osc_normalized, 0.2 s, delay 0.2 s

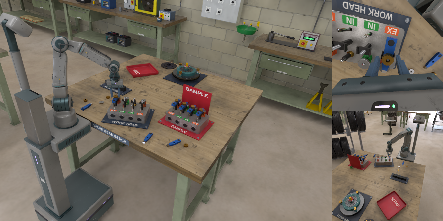R 363 -194 1133, -1 0 -100, -66 75 1, 39. Base. Camera -781 -1297 2050, 72 42 -55, 54 -84 6

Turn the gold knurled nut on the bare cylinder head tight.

[0.003, -0.005, -0.002, 0.012, 0.006, 0.607, 0.28, 0.000, 0.000, 0.000]
